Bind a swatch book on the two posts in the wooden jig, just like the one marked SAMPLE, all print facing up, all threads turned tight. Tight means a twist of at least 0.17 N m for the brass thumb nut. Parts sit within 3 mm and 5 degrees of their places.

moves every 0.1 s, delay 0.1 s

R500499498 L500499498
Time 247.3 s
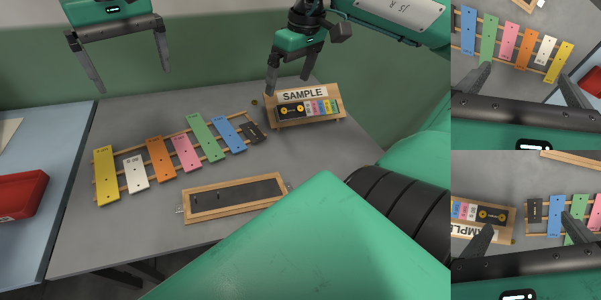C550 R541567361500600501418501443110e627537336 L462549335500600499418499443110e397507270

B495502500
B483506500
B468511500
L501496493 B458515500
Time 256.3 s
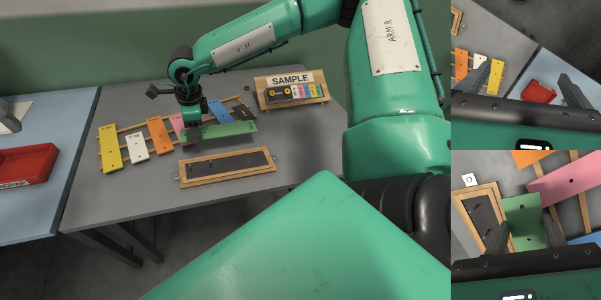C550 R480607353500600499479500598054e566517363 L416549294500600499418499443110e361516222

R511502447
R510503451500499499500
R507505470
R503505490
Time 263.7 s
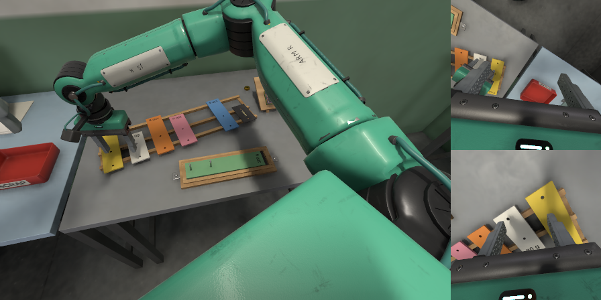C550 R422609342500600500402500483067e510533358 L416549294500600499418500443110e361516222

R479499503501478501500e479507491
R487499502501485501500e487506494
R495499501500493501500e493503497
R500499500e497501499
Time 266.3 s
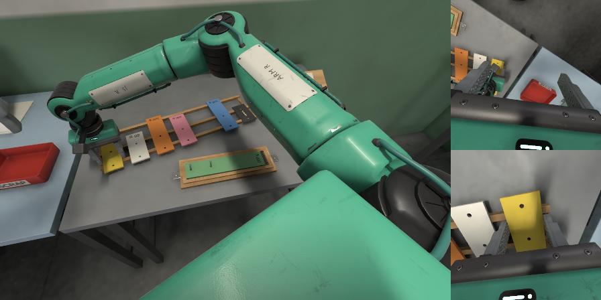C550 R415621342500600500411500455054e504541357 L416549294500600499418500443110e361517222

R501499499500500500490
R501499500500500500490
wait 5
R501495499
R503488499500501500500
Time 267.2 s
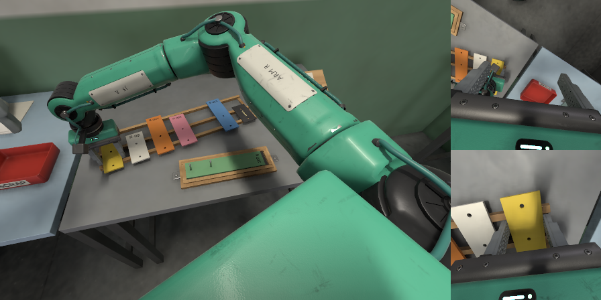C550 R415620342500600500411500455054e504541356 L416549294500600499418500443110e361516222

R508476499500507500500
R515467498500515500500
R524472497500522500500
R532483496500526500500
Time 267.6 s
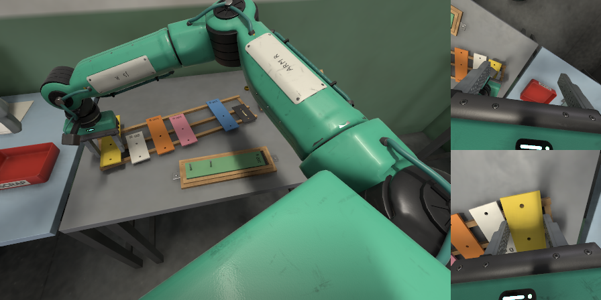C550 R421609341500600501403500475054e510533359 L416549293500600499418500443110e361517222

R539491495500528500500e530483509
R544494494499529500500e534484509
R545496494499529500500e535487508
R545498494499529499500
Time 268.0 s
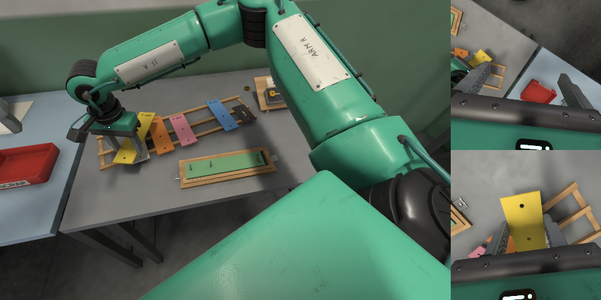C550 R439607339499600500402499518054e526525363 L416549294500600499418500443110e361517222

R545498494500529499500
R545499494500528500500
R545499493500528500500
R545499494499529499500e536491501
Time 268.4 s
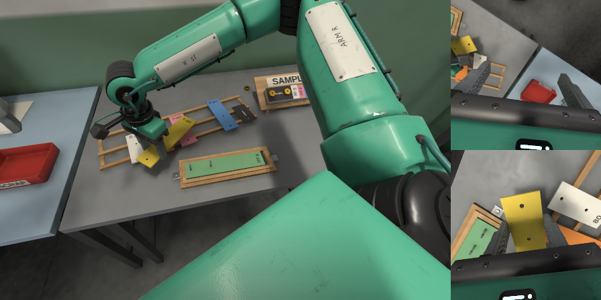C550 R458606337499600501419499558054e542521365 L416549294500600499418500443110e361517222

R545500494499529499500
R544500494500529500500
R541501494500529500500
R535502495500528499500
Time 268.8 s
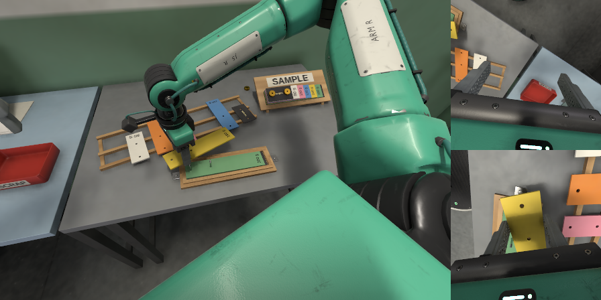C550 R477607335499600500452499588054e560519365 L416549294500600499418500443110e361517222

R526504496500524499500e519498497
R518507497500518499500
R509507498500510500500
R503506499
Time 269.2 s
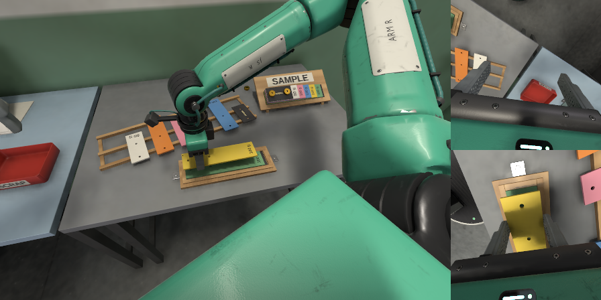C550 R485610335500600500478500598054e566519364 L416549294500600499418500443110e361517222

R500503499
hold
hold
R501499499
hold
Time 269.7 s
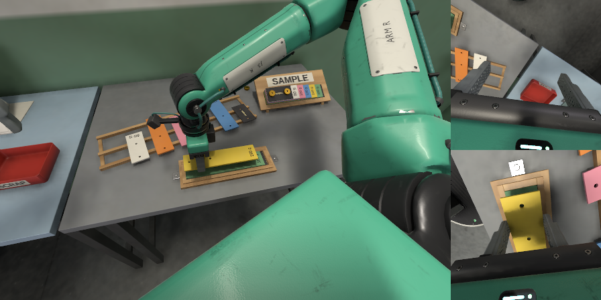C550 R485611335500600500478500598054e566519364 L416549294500600499418499443110e361517222

R500500500
R500502500500500499500
R500503499
R501504499
R501505499
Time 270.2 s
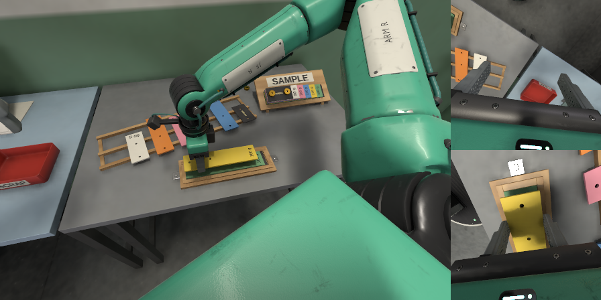C550 R485612335500600500478500598054e565520365 L416549294500600499418499443110e361517222

R501505499
R501504499
R500504499
R500505499
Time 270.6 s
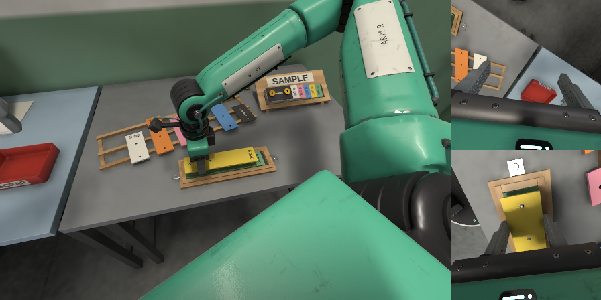C550 R485614335500600500478500598054e564521365 L416549294500600499418499443110e361517222

R500499499
hold
hold
R501499499
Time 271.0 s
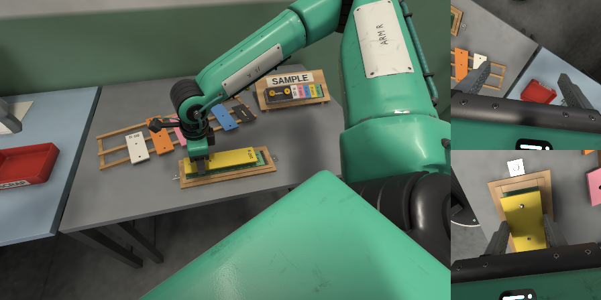C550 R485614335500600500478500598054e564521365 L416549294500600499418499443110e361517222

hold
hold
hold
R500500500
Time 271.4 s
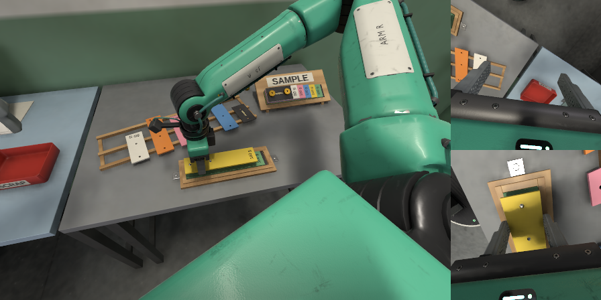C550 R485614335500600500478500598054e565521365 L416549294500600499418499443110e361517222

R501501500
R500501499
R500501499
R500501499
